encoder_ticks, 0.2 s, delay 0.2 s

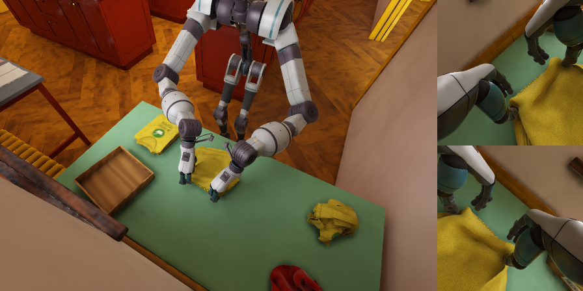R joints 80 10 -64 75 28 -70 45, 849 137 46, 1 1 -100, 97 24 1, 40, tips 21 28 153, 30 88 155, 6 88 155. L joints 63 40 -36 85 46 -65 11, 849 304 45, 0 0 -100, -97 24 0, 40, tips 21 -28 153, 30 -88 154, 6 -88 154. Torso joints 484. Base. Camera 1206 466 974, -51 -26 -82, -48 88 2
2954,2158,1318,2906,2369,1250,2554,40,21,28,153,30,88,155,6,88,155,2769,2501,1637,3017,2567,1312,2169,40,21,-28,153,30,-88,154,6,-88,154,484,0,0,2048

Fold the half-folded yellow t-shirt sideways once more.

2962,2158,1325,2912,2376,1237,2550,40,21,28,153,30,88,155,6,88,155,2780,2503,1640,3023,2571,1297,2171,40,21,-28,153,30,-88,154,6,-88,154,484,0,0,2048
